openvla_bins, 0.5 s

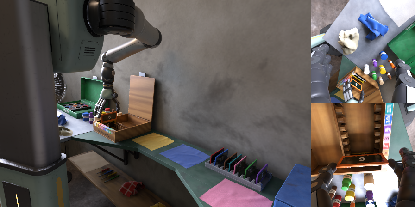R -276 53 1170, -3 97 25, -71 15 -69, 103, tips 0 -63 145, 23 78 145, 0 57 147, -23 78 145. L -605 -147 1176, -2 97 23, 8 -23 97, 126, tips 0 76 145, 23 -74 147, 0 -74 147, -23 -74 147. Base. Camera 454, 2 -97 -24

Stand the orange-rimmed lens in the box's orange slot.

128 137 130 128 128 128 178 128 128 128 128 128 128 128 128 128 128 128 128 128 128 128 128 128 128 255 128 128 128 128 128 128 128 128 128 128 128 128 128 128 128
